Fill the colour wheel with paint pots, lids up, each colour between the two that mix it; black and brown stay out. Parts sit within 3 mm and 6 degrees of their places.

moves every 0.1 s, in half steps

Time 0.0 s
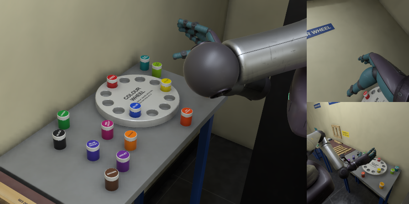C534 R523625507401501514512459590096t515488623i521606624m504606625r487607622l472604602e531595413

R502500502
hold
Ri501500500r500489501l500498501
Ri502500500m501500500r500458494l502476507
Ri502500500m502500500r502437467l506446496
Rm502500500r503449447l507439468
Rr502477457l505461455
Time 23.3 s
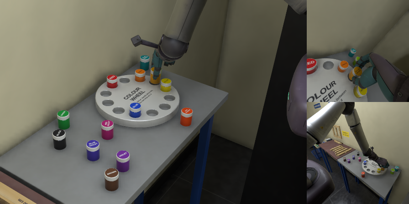C534 R509673545485597518506483598027t515525624i524567625m506567625r489542556l478542551e537547479

R498510502
R500514500
R504520499
R504518499
R504516499
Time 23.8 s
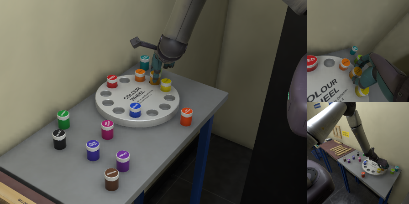C534 R509676545486598515505486599027t515525624i524567625m506567625r489542556l478542551e537549481

hold
hold
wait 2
R502502500t501507499i499496499m500496499
R502504500t501500500i500499500m500499500
Rt500498500i500502500m500502500
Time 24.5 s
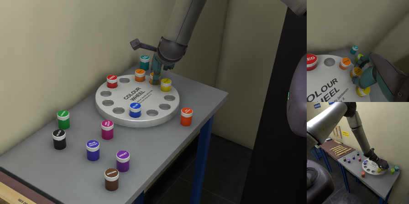C534 R509678545485598515505486599028t515524624i524567625m506568625r489542556l478542551e537550481

R502498500t500496500i500505500m500505500
R502486500
R503468504i500504500r500500501
R504450522501502504500m500502500r501498503l500500503
R506440544501502508500t500495500i500506500m500506500r500498506l500499503
